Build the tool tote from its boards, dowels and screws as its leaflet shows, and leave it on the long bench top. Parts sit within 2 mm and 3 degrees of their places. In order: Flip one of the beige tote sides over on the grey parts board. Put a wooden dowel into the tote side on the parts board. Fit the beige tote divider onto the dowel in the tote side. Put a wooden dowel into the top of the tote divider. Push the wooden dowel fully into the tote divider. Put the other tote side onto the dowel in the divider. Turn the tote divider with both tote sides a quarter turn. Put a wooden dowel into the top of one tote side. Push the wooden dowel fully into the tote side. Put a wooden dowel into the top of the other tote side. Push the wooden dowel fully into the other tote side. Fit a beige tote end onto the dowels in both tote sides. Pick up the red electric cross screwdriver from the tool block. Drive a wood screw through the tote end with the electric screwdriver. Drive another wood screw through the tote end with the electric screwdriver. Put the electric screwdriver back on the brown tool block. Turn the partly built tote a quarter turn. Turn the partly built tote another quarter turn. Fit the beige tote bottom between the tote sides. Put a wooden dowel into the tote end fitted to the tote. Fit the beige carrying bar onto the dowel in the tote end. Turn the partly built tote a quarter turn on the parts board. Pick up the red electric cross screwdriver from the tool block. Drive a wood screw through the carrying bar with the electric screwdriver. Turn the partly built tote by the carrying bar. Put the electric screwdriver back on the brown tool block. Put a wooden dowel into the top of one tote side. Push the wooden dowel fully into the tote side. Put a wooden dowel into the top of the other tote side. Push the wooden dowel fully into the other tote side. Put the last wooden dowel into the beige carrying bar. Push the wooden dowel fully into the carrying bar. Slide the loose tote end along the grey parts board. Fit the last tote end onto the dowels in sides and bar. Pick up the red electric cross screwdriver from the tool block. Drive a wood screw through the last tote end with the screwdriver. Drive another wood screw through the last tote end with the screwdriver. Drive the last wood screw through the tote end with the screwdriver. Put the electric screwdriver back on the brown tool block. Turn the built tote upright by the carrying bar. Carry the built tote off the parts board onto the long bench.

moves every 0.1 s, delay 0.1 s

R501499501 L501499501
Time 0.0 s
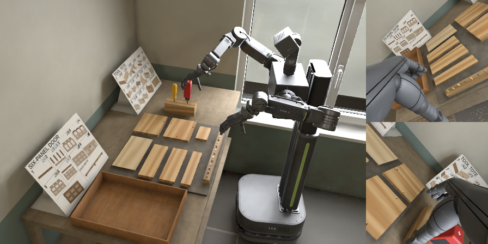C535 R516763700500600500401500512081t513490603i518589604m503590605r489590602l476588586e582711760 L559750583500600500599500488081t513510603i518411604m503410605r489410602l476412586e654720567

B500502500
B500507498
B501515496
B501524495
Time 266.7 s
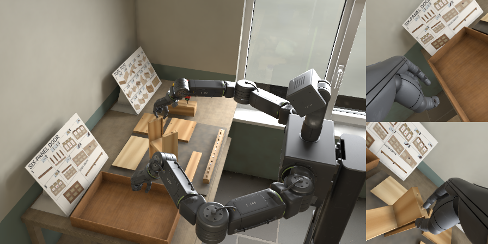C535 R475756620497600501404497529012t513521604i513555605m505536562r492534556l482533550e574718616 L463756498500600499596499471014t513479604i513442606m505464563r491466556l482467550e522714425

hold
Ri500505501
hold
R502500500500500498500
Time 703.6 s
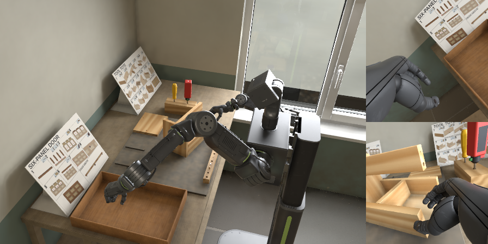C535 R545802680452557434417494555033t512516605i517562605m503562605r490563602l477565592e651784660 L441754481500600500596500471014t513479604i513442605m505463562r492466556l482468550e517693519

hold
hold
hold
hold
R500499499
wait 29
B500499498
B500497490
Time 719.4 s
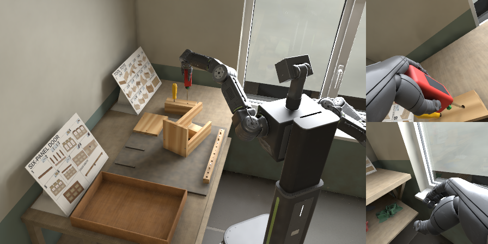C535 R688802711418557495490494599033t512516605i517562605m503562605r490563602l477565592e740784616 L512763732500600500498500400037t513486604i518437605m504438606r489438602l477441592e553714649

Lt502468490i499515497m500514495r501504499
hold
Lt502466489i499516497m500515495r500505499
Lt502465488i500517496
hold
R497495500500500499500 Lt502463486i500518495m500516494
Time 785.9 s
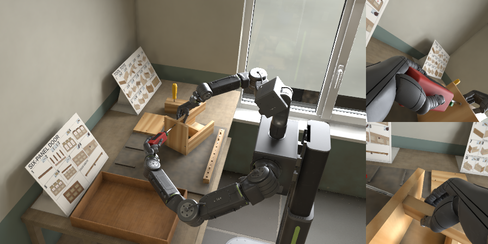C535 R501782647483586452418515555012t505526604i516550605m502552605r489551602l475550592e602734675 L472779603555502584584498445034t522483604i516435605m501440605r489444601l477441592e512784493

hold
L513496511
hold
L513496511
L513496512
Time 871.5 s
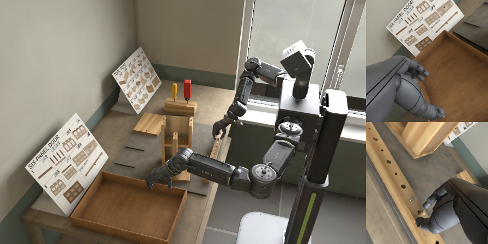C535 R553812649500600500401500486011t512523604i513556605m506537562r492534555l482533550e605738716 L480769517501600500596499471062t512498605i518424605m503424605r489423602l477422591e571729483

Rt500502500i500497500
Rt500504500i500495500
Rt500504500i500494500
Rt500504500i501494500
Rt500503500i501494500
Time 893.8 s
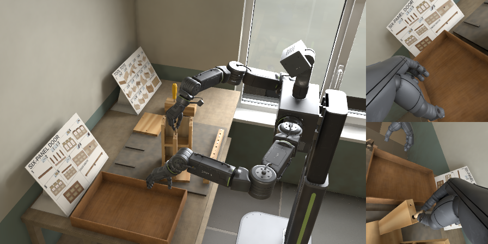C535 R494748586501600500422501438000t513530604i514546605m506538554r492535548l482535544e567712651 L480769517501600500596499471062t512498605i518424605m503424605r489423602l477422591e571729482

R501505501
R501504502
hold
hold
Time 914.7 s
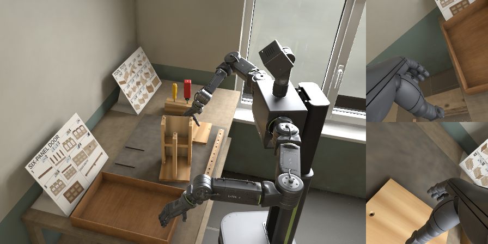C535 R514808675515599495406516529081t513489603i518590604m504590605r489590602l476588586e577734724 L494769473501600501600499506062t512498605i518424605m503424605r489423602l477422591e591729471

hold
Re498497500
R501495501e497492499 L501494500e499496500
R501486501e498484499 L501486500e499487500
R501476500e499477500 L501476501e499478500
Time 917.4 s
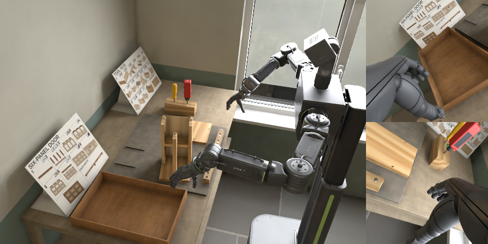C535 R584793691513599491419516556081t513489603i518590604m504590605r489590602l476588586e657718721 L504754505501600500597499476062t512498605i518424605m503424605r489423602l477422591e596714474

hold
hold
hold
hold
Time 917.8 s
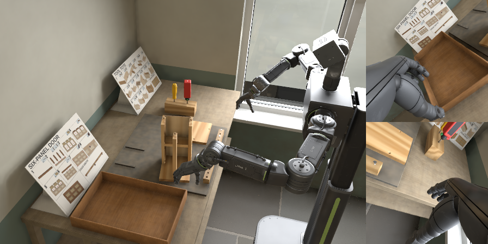C535 R593793692512599490421516559081t513489603i518590604m504590605r489590602l476588586e667718718 L506754509501600500596499472062t512498605i518424605m503424605r489423602l477422591e597714475

hold
hold
hold
hold
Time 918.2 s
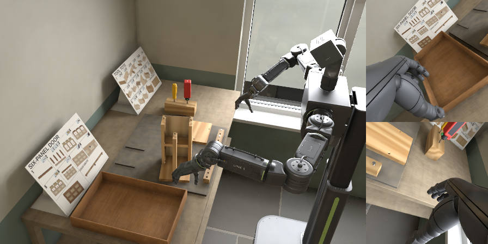C535 R592793692512599490421516559081t513489603i518590604m504590605r489590602l476588586e667718719 L506754509501600500596499472062t512498605i518424605m503424605r489423602l477422591e597714475

hold
Li500499500
Lt500503500i499497500m500508499r500503500
Lt500507500i497492500m500523489r500518494l501511502
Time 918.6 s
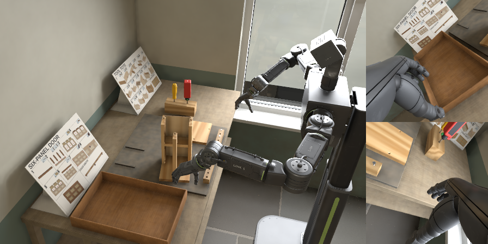C535 R592793692513599490421516559081t513489603i518590604m504590605r489590602l476588586e667718718 L505754509501600500596499472062t512498605i518424605m503424605r489423602l477422591e597714475

Lt500510499i496490499m501536471r501537479l504535495
L501499500t500509499i496491499m502528465r502537459l505544475
Lm501515471r504521463l504530458
Lt500503499m501504485r502506476l502507468
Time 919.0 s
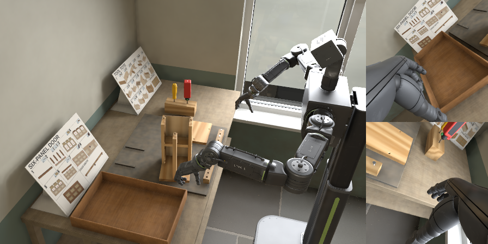C535 R592793692512599490421516559081t513489603i518590604m504590605r489590602l476588586e667718718 L506754509501600500596499472059t512508604i514412604m504459578r490460581l480460585e597714475

Lm500501494r500501494l500498484
Lr500500498l501500496
Lm500500499r500500498l500500497
Lr500500498
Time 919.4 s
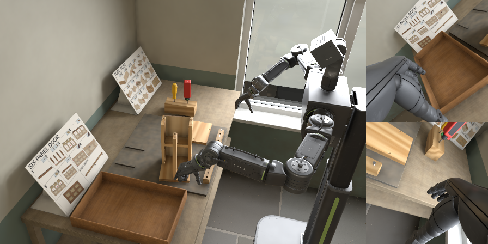C535 R592793692512599490421516559081t513489603i518590604m504590605r489590602l476588586e667718718 L506754509501600500596499472060t512510603i513412604m505463563r492466558l482468552e597714475

Ri499499500m500489500r500496501 Lr500500498
Ri497499500m500467492r500474499l501487505 Lr500500499
Ri496500500m501453473r501449480l504461502
Ri496500500m502462461r502451458l506447481
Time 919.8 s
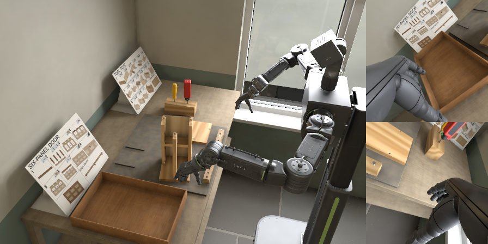C535 R592793692512599490421516559080t513489603i517589604m504575604r489581603l477585588e667718718 L506754509501600500596499472060t512511603i513412604m505463563r492466556l482467550e597714475

Rm502481467r504475459l505461460
Rr502494477l503486463
Rr500499493l500501483
Rr500500496l501501495
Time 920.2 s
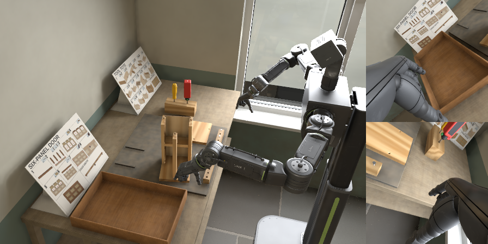C535 R592793692512599490421516559061t513489603i513589604m505537564r492534560l482531556e667718718 L506754509501600500596499472060t512511603i513412604m505463563r492466555l482467550e597714475

Rl501500498
hold
Rr500500499l500500499
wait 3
R495501501500499501500t500504501i500496501 L502494504t501490501i500505501
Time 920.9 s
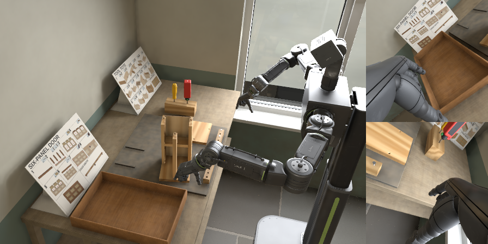C535 R592793692512599490421516559061t513489603i513589604m505536563r492534556l482533550e667718718 L506754509501600500596499472060t512511603i513412604m505463563r492466555l482467550e597714475

R487502502499497502500t500510501i500490501 L502489509t501485501i500510501
R473505504499495503500t500511501i500489501 L503484522501500500500t500491501i500512500
R461508507498493504500t500506501i500497501 L503483534t500493500i500508499
R449510508498491505500t500507501i500494501m500500498r500500499l500500499 L504486549502499500500t500483500i500510501m500500499r500500499
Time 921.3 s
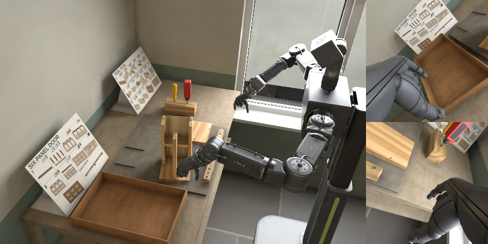C535 R588794693511599490419515557047t513498605i513579605m505536563r492534556l482533550e664718718 L506751511501600500596499472043t513499604i513423606m505463563r492466555l482467550e596714475

R443511509498490506500t500502500i500498500m500500499r500500499l500501500 L505491558502499500500t500497500i500501500m500501500r499500500
R440511509498489507500t500502499r499500500l500500501e455503491 L506496565m500501500r500500501
R439511509498489507500t500501499i500499499m500500501r500500501l500500501 L507498567503500499500m500500501r500500501
R439511510498489507500t500499500i500501500 L507499568503500499500m500499500
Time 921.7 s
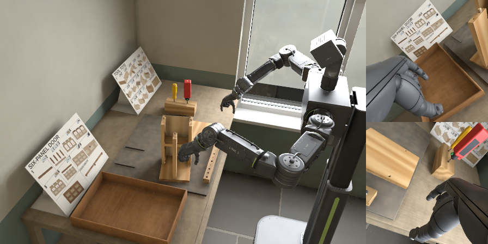C535 R567798696506599488412511545041t513503605i513576606m505536562r491534555l482533550e651720717 L507748533501600502596500473035t513493604i513428605m505464562r492466556l482467550e591713479

R439511510498489508500t500505500i500494500m500500499r500500499l500500499 L507499567503500499500e471496527
R439512509498489508500t500502500i500498500m500500501r500500499 L506499568503499500500e470495530
R441513509498489508500t500503500i500497500m499500500 L506499567503499500500
R448514508498491507500t500499500i500501500m500500501 L507499568
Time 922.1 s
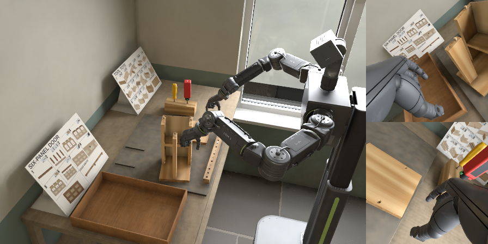C535 R545803699501599485406506533036t513506605i513572606m505536562r492534555l482533550e635722711 L509748556502600506596500474037t513495604i513427605m505463562r492466556l482467550e581712488

R458518507499493506500r500500501l500500501 L507500567503500499500
R472521505499495504500 L507499568
R485523503 L507499567503500500500e474497546
R494520501 L507499568503499500500e476497549
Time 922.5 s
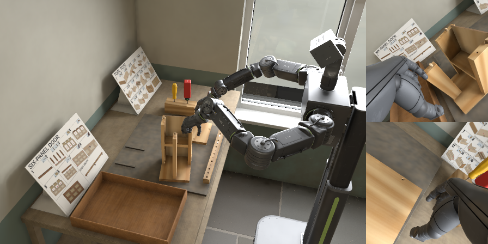C535 R531809702497598483403501524037t513505605i513573606m505536563r492534556l482533550e623729703 L511748580503600508597499474037t513495604i513427605m505463562r492466556l482467550e571712501

R499515500 L507499567503499500500e479498551
R501508500 L507499568503499500500e482493554
L506500567e485490558
L506499567503500500500e489490558
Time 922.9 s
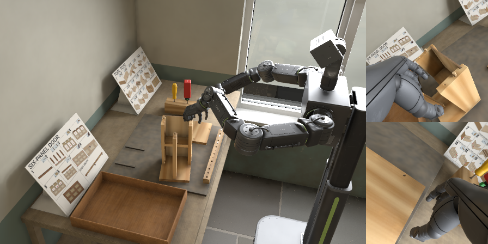C535 R530814702497598483403501524037t513505605i513573606m505536563r492534556l482533550e620735699 L513748600503599511597499475037t513495604i513427605m505463562r492466556l482467550e563711519

L506499567503500500500e492494562
L506499567503499500500
L506501565503499500500
L506507559
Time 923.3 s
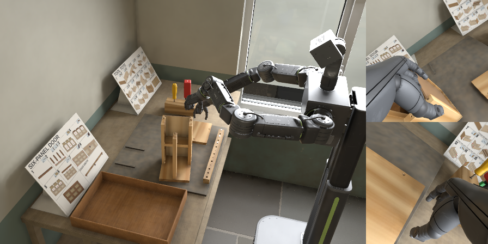C535 R530814702496598483403501524037t513505605i513573606m505536563r492534556l482533550e620735699 L515748624504599514597500476037t513495604i513427605m505463562r492466556l482467550e560707539

L505516551
L504530537502500500500
L503544523
L501556511
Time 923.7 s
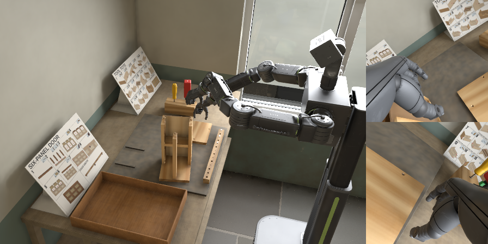C535 R530815703496598483403500524037t513505605i513573606m505536563r492534556l482533550e620735699 L517752643504599515597499476037t513495604i513427605m505463562r492466556l482467550e562711558

R501498497 L500564504
L501567502
L501568501
L502567502e511535513
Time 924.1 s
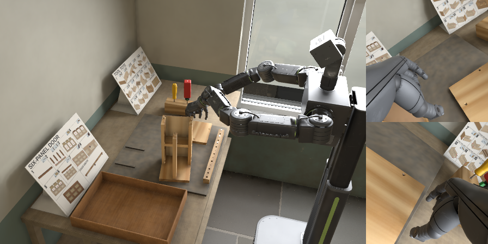C535 R530814702496598483403501524037t513505605i513573606m505536563r492534556l482533550e620735699 L517776647505599516597499476037t513495604i513427605m505463562r492466556l482467550e564723562

L501566501e513534517
L501563501e515531520
L501558500501499501500e518534519
L501549500e519533518
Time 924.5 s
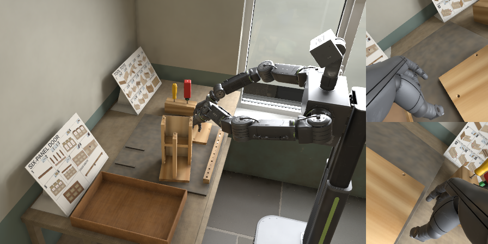C535 R530814702496598483403500524037t513505605i513573606m505536563r492534556l482533550e620735699 L517799648505599516597499476037t513495604i513427605m505463562r492466556l482467550e567734567

L502540499e519530516
L501528498e515521514
L501518498e511513511
L501508498e507506508
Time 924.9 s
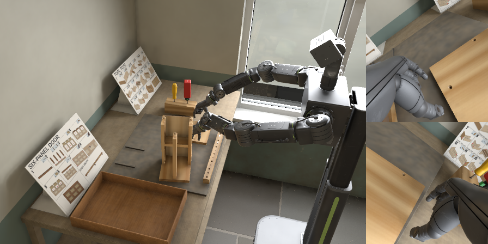C535 R530814702496598483403501524037t513505605i513573606m505536563r492534556l482533550e620735699 L517813649504598517597500477037t513495604i513427605m505463562r492466556l482467550e573744572

Le504503505
hold
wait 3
R501498497 L501499497
L502499496
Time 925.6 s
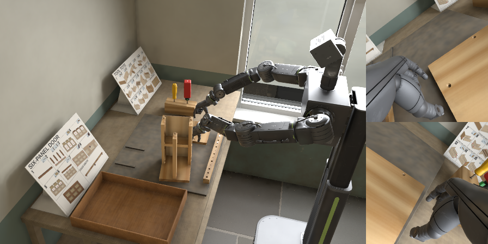C535 R530814702496598483403501524037t513505605i513573606m505536563r492534556l482533550e620735699 L517814648504598517597500477037t513495604i513427605m505463562r492466556l482467550e575746573

hold
R501498497
L501498498
hold
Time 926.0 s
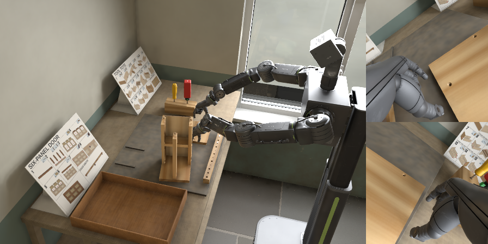C535 R530814702496598483403501524037t513505605i513573606m505536563r492534556l482533550e620735699 L517814648504598517597500477037t513495604i513427605m505463562r492466556l482467550e574746572

hold
R501502498 L502502499
R501506498 L502505499
R501511497 L502511500
R501513495501499501500 L502513501
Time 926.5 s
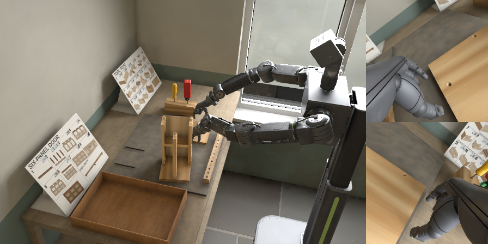C535 R530815702496598483403501524037t513505605i513573606m505536563r492534556l482533550e620735699 L517815648504598517597500477037t513495604i513427605m505463562r492466556l482467550e575746573

R501512492 L503513504500501500500
R500509490 L504509506
R499504487 L505504509
R499502486 L505501509
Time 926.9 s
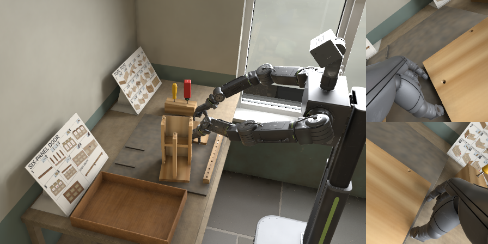C535 R530820700496599483403500523037t513505605i513573606m505536563r492534556l482533550e619739697 L517819650504598517597500476037t513495604i513427605m505463562r492466556l482467550e579748578

R499499488 L505499508
R499499489i501501500e494498495 L506499507500500500500
Rt504500500i502500500 Lt505500501
Rt505500500 Li503500501
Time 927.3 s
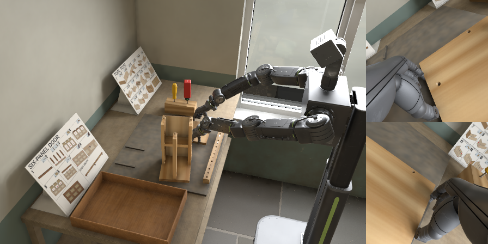C535 R529820698496599484403500524037t509505604i510574605m505536563r492534556l482533550e618738696 L517820652504599516597500477038t508495604i510426605m505463562r492466556l482467550e585747587

R499499490t506499500i503499500 Lt508501501i504501501
Rt507499500
Rt508499501
Rt509499501i504498501 Lt506500500i503502500m500500499r500500499
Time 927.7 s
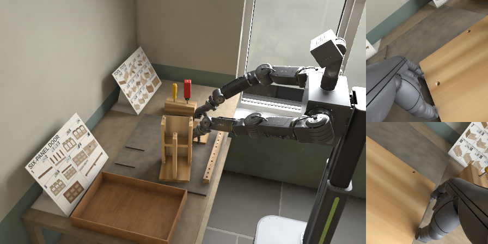C535 R529820698496599484403500525037t509506604i510575605m505536563r492534556l482533550e617737696 L517820652504599516597500478038t508494604i510425605m505463562r492466556l482467550e587747590

L507498504t505500500l501500499
R499497491t510498501 L506496504r500500498e492501491
R500493491t511498501i505497501 L506492504t506499501i503503501e485501482
R499486490t511499500 L507485504
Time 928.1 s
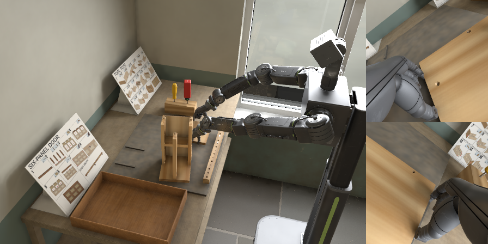C535 R529820698496599484403500524038t510505605i510574605m505536563r492534556l482533550e617737696 L517820652504599516597500478037t506494604i510425604m505463562r492466554l482467549e587747589

R500478490t505500500i503498500m500500499r500500499l501500499 L507477503t506500501
R500467490t503500500i503499500 L508466503m500500499
R500458490t503501500 L508458503
R500450491m500500499r500500499l500500499e505470512 L507450504
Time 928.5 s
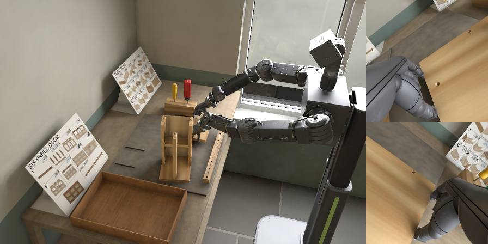C535 R529813698496599484403500524038t509505604i510573605m505536562r492534555l482533550e618733698 L517813652504599516598500478037t506494604i510425605m505463561r492466554l482467549e578745579

R500445490e507468512 L506445504
R500442490e509468511 L505441505
R501440490e509471510 L505439504
R500439491e508472508 L505438505
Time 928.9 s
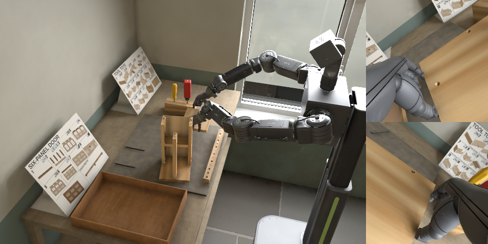C535 R529796698496599485403500525037t508505604i510574605m505536561r492534554l482533549e622722703 L517795652503599516598500478037t507494604i510425605m505463561r492466554l482467549e570738571

R500438491e507473505 L506438505
R500439491e506475504 L506438505e493470498
R500439490e505476502 L506438504e495470499
R500438490 L505438504e497469501
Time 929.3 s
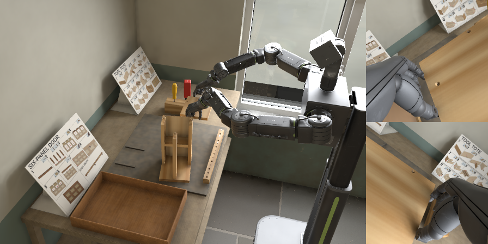C535 R529776698496599485403500525037t508506604i510574605m505536561r492534554l482533549e626712706 L518775652503599516598500478037t507494604i510425605m505463561r492466554l482467549e566729568

R500439490 L505440504e499470502
R499442488 L504443502
R497447484499497500500e498487496 L503447498e499469500
R494455477e491485491 L501455491501502500500e498470493
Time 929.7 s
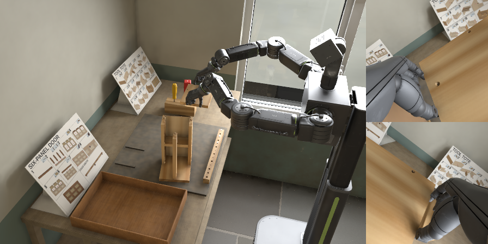C535 R529756698496599484403500525037t508506604i510574605m505536561r492534554l482533549e628703707 L517756651504599516598500478037t507494604i510425605m505463561r492466554l482467549e565718567

R490464469499496500500 L498463483501501500500e497471484
R486474459 L495474473e495475476
R484482452499495500500 L493483465501500500500
R482490446500495501500 L491491459
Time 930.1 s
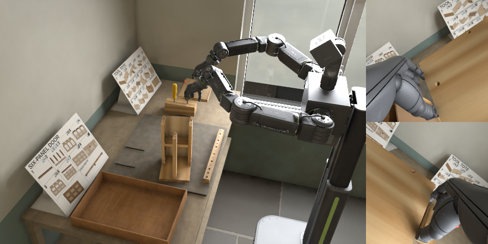C535 R526745690496599484403500524037t508506604i510575605m505536561r492534554l482533549e626698704 L515744644503599516598500480037t507493604i510425605m505463561r492466554l482467549e563708561

R480494443500494501500i503497501 L489495457501500499500
R480497441499494501500 L488497455501500499500
R480498441499494500500 L488498455501499500500
R480498441499494500500t505500500e469498467 L489498454500499500500e499501464
